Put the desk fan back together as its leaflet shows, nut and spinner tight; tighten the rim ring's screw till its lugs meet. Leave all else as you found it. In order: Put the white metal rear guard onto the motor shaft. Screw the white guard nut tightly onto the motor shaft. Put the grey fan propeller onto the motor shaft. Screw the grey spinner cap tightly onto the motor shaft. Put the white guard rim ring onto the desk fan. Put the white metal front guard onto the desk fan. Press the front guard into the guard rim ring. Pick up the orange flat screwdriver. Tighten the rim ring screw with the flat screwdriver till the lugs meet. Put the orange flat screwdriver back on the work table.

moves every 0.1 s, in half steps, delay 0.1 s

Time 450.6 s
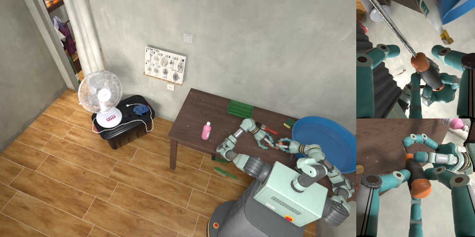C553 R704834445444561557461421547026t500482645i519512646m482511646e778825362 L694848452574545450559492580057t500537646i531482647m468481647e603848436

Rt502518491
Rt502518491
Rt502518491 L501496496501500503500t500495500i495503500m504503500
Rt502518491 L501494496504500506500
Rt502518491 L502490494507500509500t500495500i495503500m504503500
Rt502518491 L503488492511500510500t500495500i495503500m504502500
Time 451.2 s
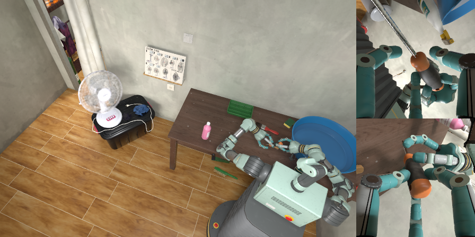C553 R704834445444561557461421547026t500482645i519512646m482511646e778825362 L694847452573547450559493580048t500532646i527485647m472484647e603847437

Rt502518491 L503488492509500510500t500495500i495503500m504503500
Rt502518491 L502492494506500506500t500496500i495503500m504503500
Rt502518491 L501494496t500496500i495503500m504503500
Rt502518491 Lt500495500i495503500m504503500
Rt502518491 Lt500501500i495503500m505503500
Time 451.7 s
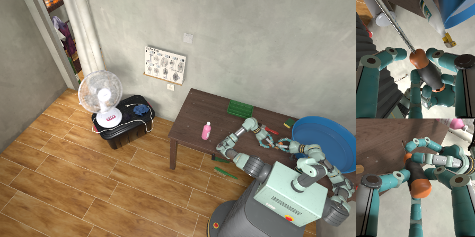C553 R704834445444561557461421547026t500482645i519512646m482511646e778825362 L695846451571552452560492580035t500526647i520489647m476485647e603845439

Rt502518491 Li495503500
Rt502518491 Li495503499m506504499
Rt502518491 Li494503500m506505499
Rt502518491 Li499500499
Rt502518491 Lm505505499
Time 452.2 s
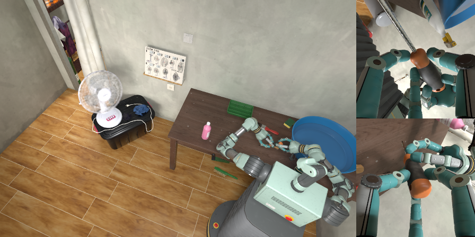C553 R704834445445561557461421547026t500482645i519512646m482511646e778825362 L695846451571552452560492580030t500528647i516491647m481488648e603845439

Rt502518491i456483463 Lm506505499
Rt502518491
Rt502518491 Lm506505499
Rt502518491 Lm506506499
Rt502518491 Lm507506499
Rt502518491 Lm507506498
Rt502518491 Lm508507498
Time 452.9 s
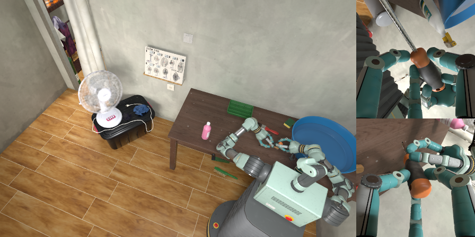C553 R704834445445561557461421547026t500482645i519512646m482511646e778825362 L695846451571552452560492580027t500529647i516491646m486489649e603845439

Rt502518491 Lm508507498
Rt502518491 Lm508508498
Rt502518491
Rt502518491 Lt500490497i489506495m514512490
Rt502518491 Lt500480492i478513487m525518480
Rt502518491 Lt500473487i472517479m531522471
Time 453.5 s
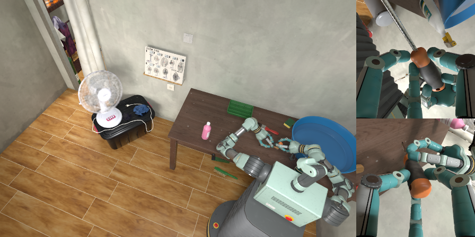C553 R704834445445561557461421547026t500482645i519512646m482511646e778825362 L695846451571552452560492580020t500528647i513492645m493492648e603845439

Rt501510495i471487483m527489484 Li475516480m527521474
Rt500501499i497499499m503499499 Lt500474487i477517481m523521477
Rt500499500i501500500m499501500 Li478517482m522521478
Rt500498500i502501500m499502500 Lt500476489i480516484m520520481
Rt500497500i502501500m498502500 Lt500482492i487513490m513517487
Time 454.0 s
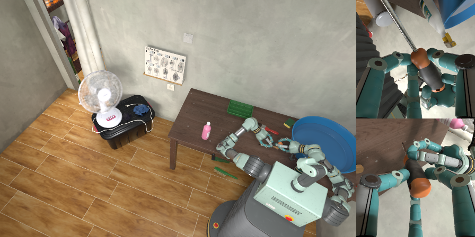C553 R704834445444561557461421547030t500480645i521513647m479512647e778825362 L695846451571552452559492580016t500527646i510492644m497492645e603845439

Rt500492500i505503499m495504499
Rt500488501i509505500m490507500 Lt500480492m513517488
Rt500489501i507503500 Lm512517488
Rm495503500
Rm499500500
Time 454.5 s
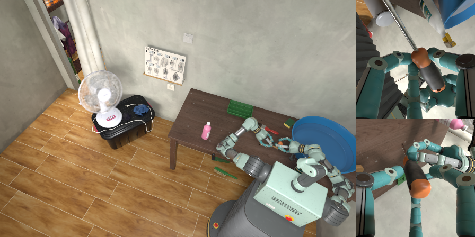C553 R704834445444561557461421547052t500467646i529517647m470518647e778825362 L695846451571552452560492580016t500529647i510494644m497494645e603845439

hold
Rt500499500 Lt500478490i487513490m511517489
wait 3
Lt500477490i488513491m510517490
R505488491
R513470481
R525452473
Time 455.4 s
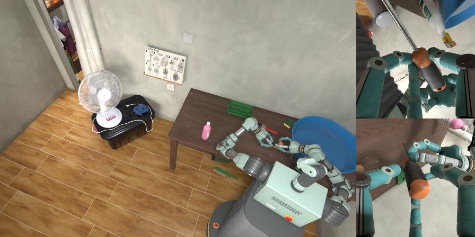C553 R704834445444561557461421547054t500465646i530517647m470518646e779824361 L695846451571552452560492580016t500529646i510494644m496494646e603845439

R534442465
R544438461499504496500 Lt500476489m509517490
R560438451496510488500
R577438447494518481500e553418464 L508504496504500506500
R589440441492522476500e553410458 L524516498510498519500i489514491m508517491
